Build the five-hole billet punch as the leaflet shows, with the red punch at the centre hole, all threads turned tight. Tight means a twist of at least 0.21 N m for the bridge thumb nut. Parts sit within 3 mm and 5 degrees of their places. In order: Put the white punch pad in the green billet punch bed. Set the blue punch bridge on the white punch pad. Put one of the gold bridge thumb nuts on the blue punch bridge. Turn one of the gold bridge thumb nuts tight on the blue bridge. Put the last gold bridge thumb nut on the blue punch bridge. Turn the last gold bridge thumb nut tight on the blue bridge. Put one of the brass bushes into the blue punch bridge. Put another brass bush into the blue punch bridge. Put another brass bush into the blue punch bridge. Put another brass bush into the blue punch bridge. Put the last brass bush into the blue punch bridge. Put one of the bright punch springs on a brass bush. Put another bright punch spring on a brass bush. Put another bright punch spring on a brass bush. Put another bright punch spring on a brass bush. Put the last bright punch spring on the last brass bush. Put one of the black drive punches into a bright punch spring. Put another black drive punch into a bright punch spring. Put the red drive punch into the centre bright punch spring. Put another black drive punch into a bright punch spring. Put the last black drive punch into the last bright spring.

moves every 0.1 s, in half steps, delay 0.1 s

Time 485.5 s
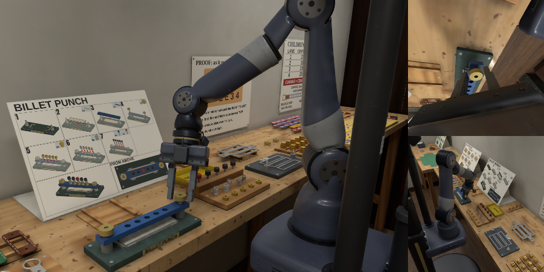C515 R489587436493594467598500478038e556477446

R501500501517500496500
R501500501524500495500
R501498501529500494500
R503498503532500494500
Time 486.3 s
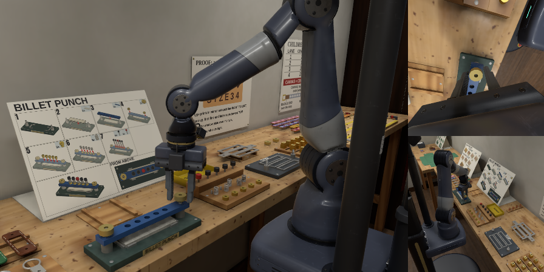C515 R489587436500600500598500478034e555477442

R501500501
hold
hold
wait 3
R501500501499524499500
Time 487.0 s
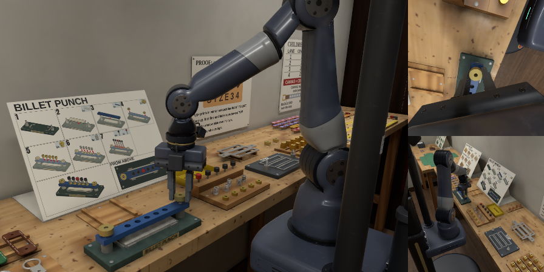C515 R489587436500600501598500478028e555477442

R501500501499550499500
R501500501500578500500
R501500501500600500500
R503500500500606500500
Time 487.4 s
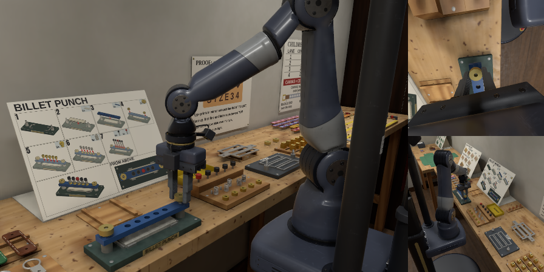C515 R489587436500600501572500430028e555477442

R503500500500610500500
R503500500497612500500
R503500500499612501500
R503500500500610500500
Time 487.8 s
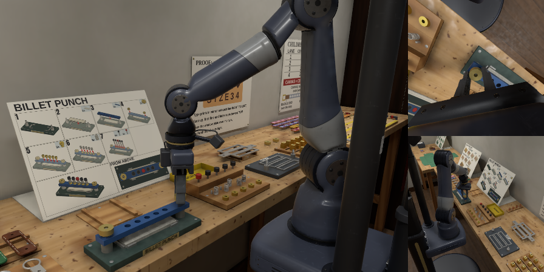C515 R489587437500600500497500400028e555477442

R504500498497612500500
R504500498497610500500
R504500498499610499500
R503500497497610500500
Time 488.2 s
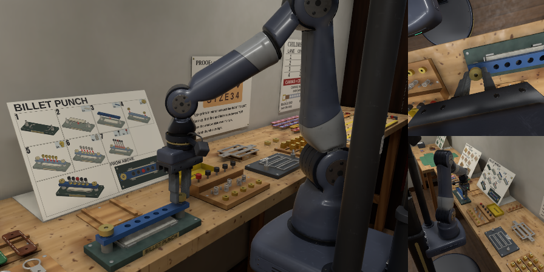C515 R489587437500600500424500435028e555477442

R503500497497610500500
R503500497497612500500
R503500497499610501500
R501500496499612501500
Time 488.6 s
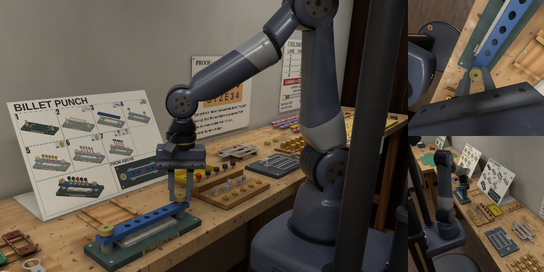C515 R489587437500600500401500513028e555477442

R501500496499612501500
R500498497499610501500
R500498497499606501500
R500498497499588501500
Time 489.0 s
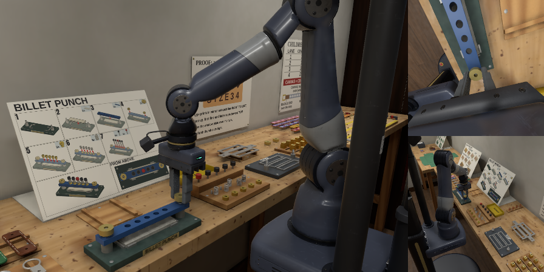C515 R489587437500600500442500582028e555477442

R500498497499562501500
R500498497499534501500
R499498499499512501500
hold
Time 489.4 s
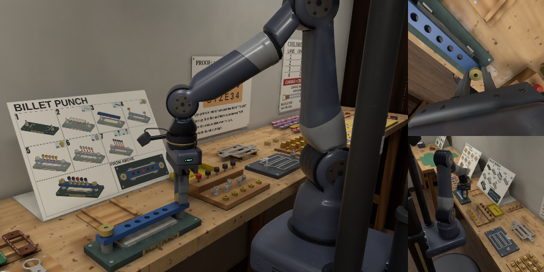C515 R489587437500600500469500595028e555477442

hold
R499498499499498501510
R499498499499498501507
hold
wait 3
